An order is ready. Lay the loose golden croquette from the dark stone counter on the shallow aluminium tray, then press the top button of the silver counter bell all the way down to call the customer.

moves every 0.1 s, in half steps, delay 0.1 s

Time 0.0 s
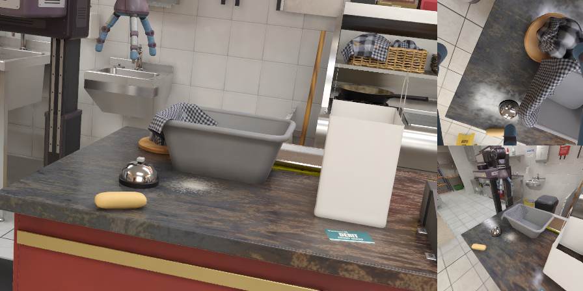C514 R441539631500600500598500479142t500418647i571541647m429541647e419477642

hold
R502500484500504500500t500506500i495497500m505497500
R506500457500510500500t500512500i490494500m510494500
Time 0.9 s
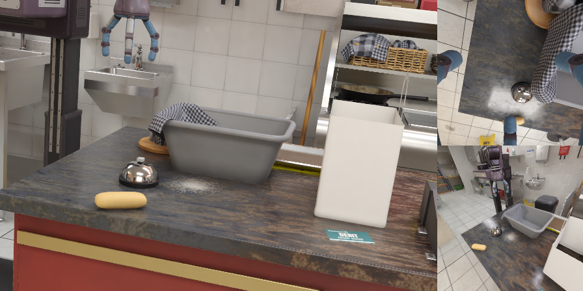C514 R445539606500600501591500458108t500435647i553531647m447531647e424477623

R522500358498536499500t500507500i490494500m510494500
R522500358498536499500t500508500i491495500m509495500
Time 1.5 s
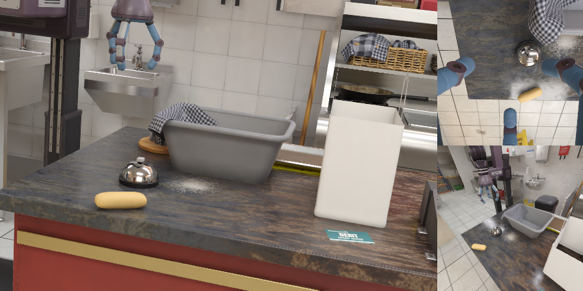C514 R450539572500600501574500432080t500449647i540524647m460524647e432477591

R522500358497536501500t500510499i483490496m517490496
R522500358498536499500t500502500i498498500m502499500
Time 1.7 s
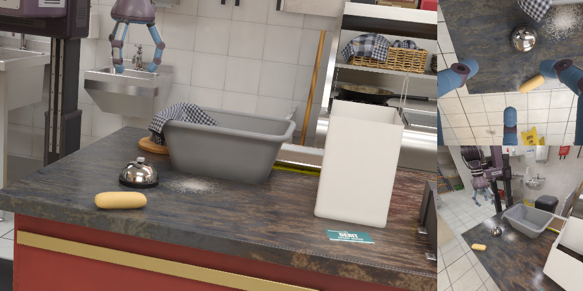C514 R452539560500600501566501425074t500452647i537522646m463522646e434477580

R524500359498536499500t500503500i504502501m496503501
R524500359500536500500m491505502
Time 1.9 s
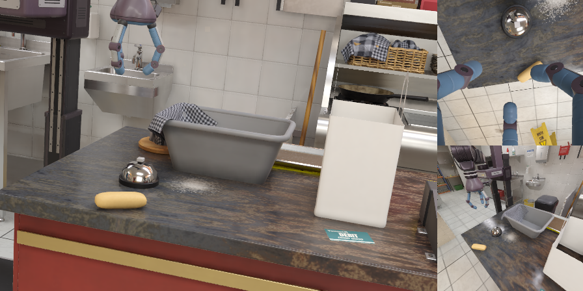C514 R454539548500600500558500419061t500456646i531518645m469518645e437477569

R522500363500534500500
R520500369500532500500
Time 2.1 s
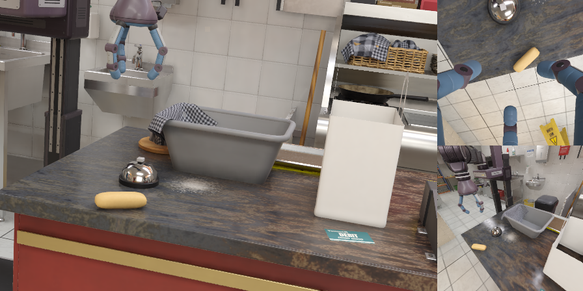C514 R456539537500600500550500413071t500456647i537521647m463522647e439477558

R517500387498528499500i501501500
R514500407498524499500
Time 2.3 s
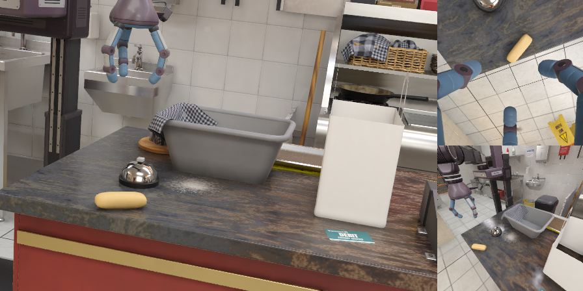C514 R458539526500600500541501409072t500456647i538522647m462522647e442477547

R511500438500516500500
R505500465
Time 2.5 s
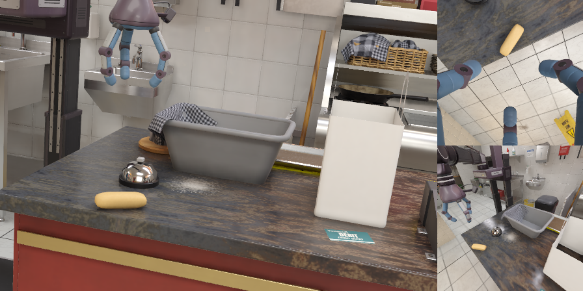C514 R459539519500600500535500406073t500456647i538522647m462522647e443477539

hold
hold
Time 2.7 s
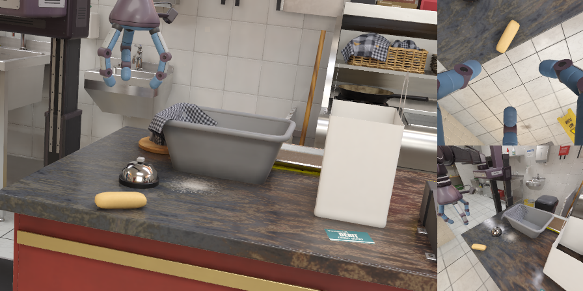C514 R460539516500600501533501406073t500455647i539522647m462522647e444477535

hold
hold
R500506500e501506503
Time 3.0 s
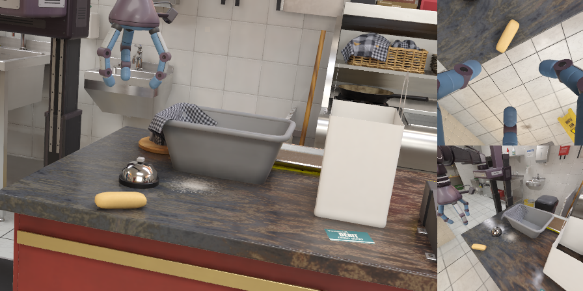C514 R459539516500600500533501406073t500455647i539522647m462522647e444477535

R500516500e501518503
R500530500e501532503
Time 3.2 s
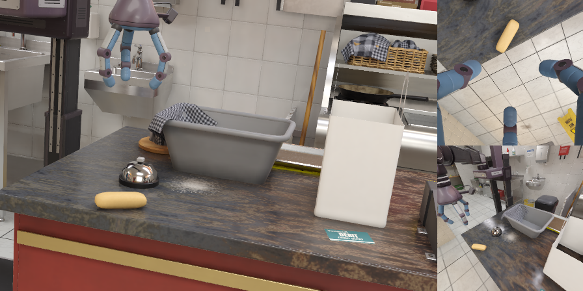C514 R459539516500600500533500406073t500455647i539522647m462522647e444477535

R500546500e499544502
R500558500e499554502
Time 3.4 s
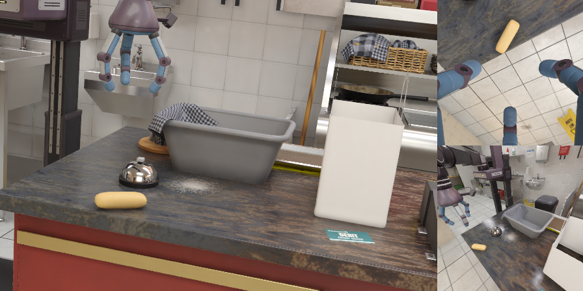C514 R459542516500600500533500406073t500455647i539522647m462522647e444479535

R500570500e499558502
R500572500e499560502
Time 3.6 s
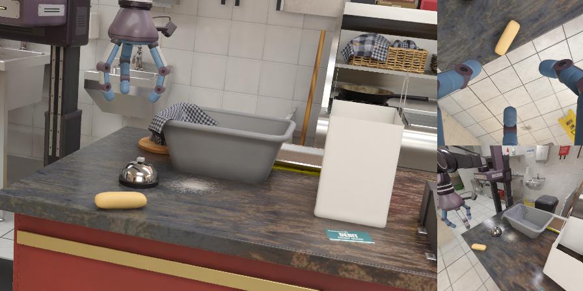C514 R460548516500600500533500406073t500455647i539522647m462522647e444486535

R500572500e499560502
R500570500e499558502
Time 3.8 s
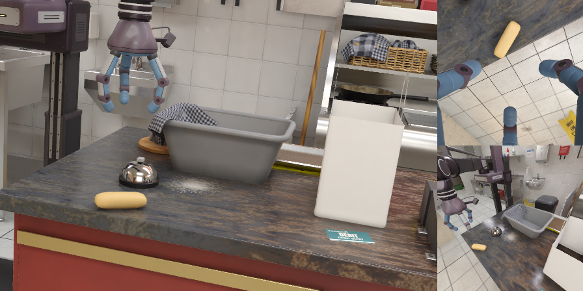C514 R460551516500600500533500406073t500455647i539522647m462522647e444489535

R500572500e499558502
R500572500e499558502
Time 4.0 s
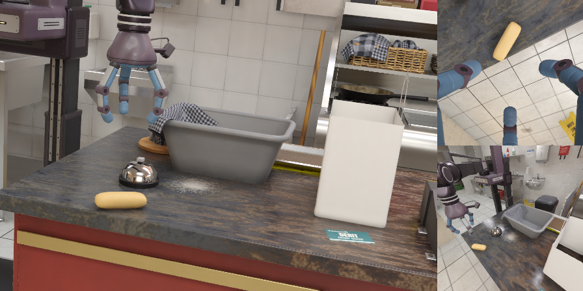C514 R460556516500600500533500406073t500455647i539522647m462522647e444494535

R500572500e499558502
R500574500e499558502
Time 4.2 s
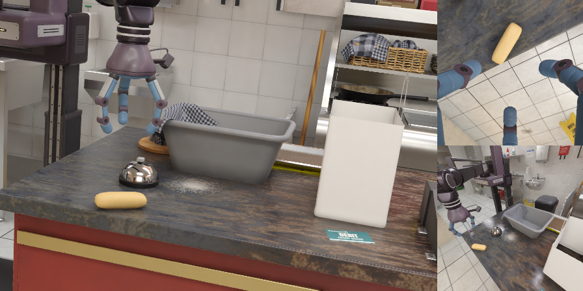C514 R460561516500600500533500406073t500455647i539522647m462522647e444499535

R500572500e499558502
R500572500e499558502
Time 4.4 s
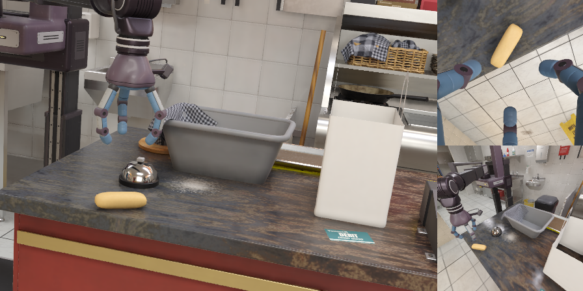C514 R460566516500600500533500406073t500455647i539522647m462522647e444504535

R498572499e499558502
R498572499e499558502
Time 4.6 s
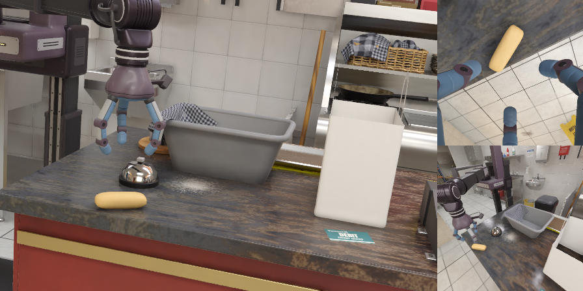C514 R460573516500600500533500406073t500455647i539522647m462522647e444511535

R498572499e499558502
R500572500e499558502
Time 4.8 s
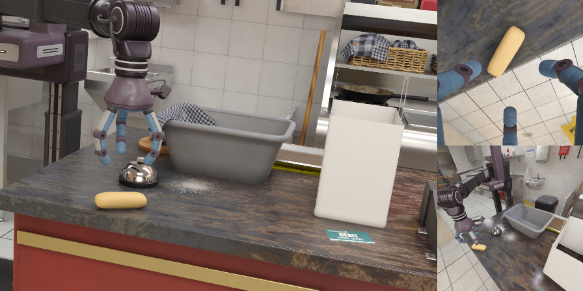C514 R460576516500600500533500406073t500455647i539522647m462522647e444514535

R500566500e499558502
R500558500e499558502
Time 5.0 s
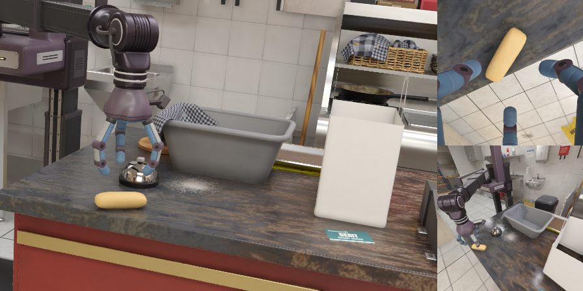C514 R460581516500600500533500406073t500455647i539522647m462522647e444519535

R500544500e499544502
R500526500e499526502
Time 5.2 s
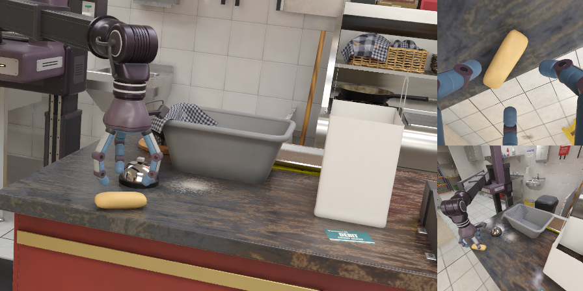C514 R460586516500600500533500406073t500455647i539522647m462522647e444524535

hold
hold
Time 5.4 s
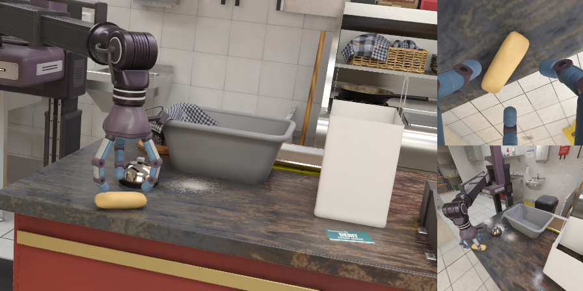C514 R460588516500600500533500406073t500455647i539522647m462522647e444527535

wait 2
R500508500e499508502
R500522500e499522502
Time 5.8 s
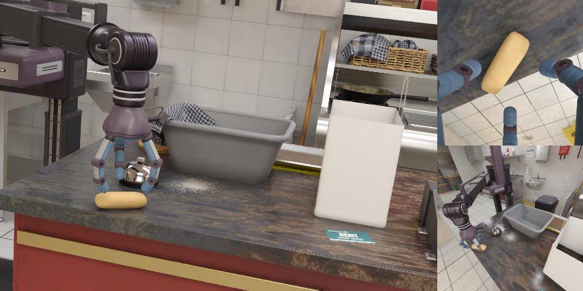C514 R460588516500600500533500406073t500455647i539522647m462522647e444527535

R500540500e499540502
R500552500e499550502
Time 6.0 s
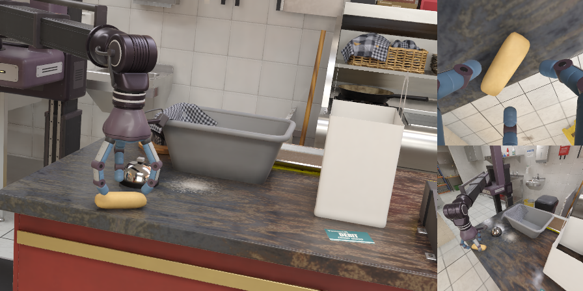C514 R460590516500600500533500406073t500455647i539522647m462522647e444528535

R500550500e499552502
R500538500e499538502
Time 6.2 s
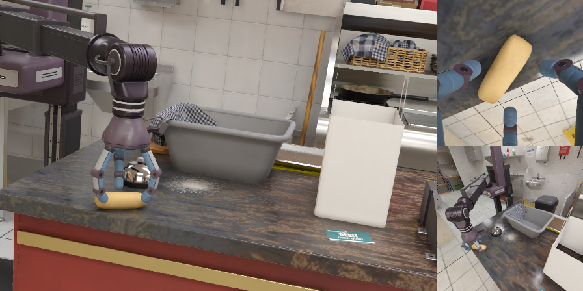C514 R460595516500600500533500406073t500455647i539522647m462522647e444532535

hold
hold
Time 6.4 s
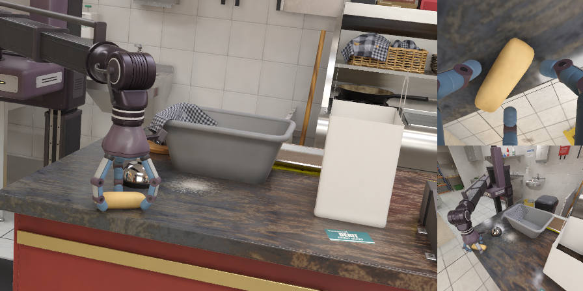C514 R460598516500600500533500406073t500455647i539522647m462522647e444536535

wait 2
Rt500505500i496497500m504497500
hold
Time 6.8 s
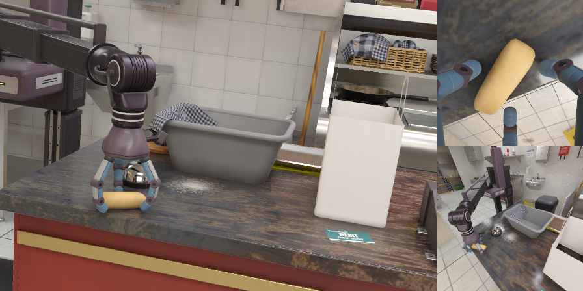C514 R460598516500600500533500406073t500456647i539522647m462522647e444537535

Rt500505500i495497500m505497500
Rt500505500i495498500m505498500
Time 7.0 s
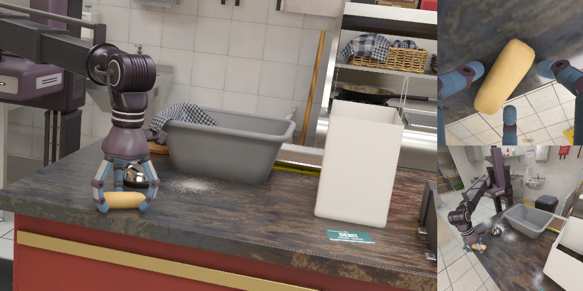C514 R460598516500600500533500406065t500459647i536520647m464520647e444537535

Rt500505500i495498500m505498500
Rt500505500i495497500m505497500
